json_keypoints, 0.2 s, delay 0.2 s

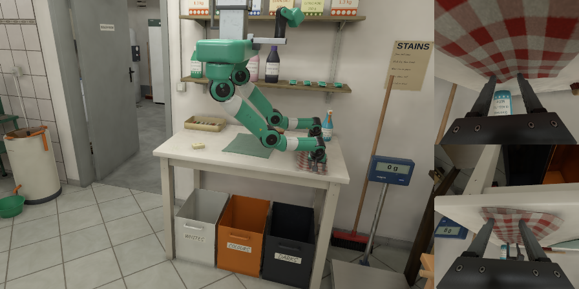R 449 125 18, 13 63 -76, -98 20 0, 55. L 458 462 18, 14 63 -76, -98 22 0, 47. Base. Camera 281 -1308 666, -24 90 -37, 96 26 2
{"right": {"points": [433.2, 49.0, 109.4, 485.9, 117.2, 17.9, 412.5, 132.5, 17.7]}, "left": {"points": [440.7, 386.0, 109.1, 425.1, 469.0, 17.5, 490.4, 454.6, 17.7]}, "base": [0.0, 0.0, 0.000]}

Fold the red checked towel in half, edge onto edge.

{"right": {"points": [430.3, 53.2, 108.6, 482.8, 121.2, 16.9, 409.4, 136.4, 16.7]}, "left": {"points": [437.7, 390.6, 107.3, 417.6, 474.5, 15.6, 491.8, 458.2, 15.9]}, "base": [-0.1, 0.0, 0.000]}
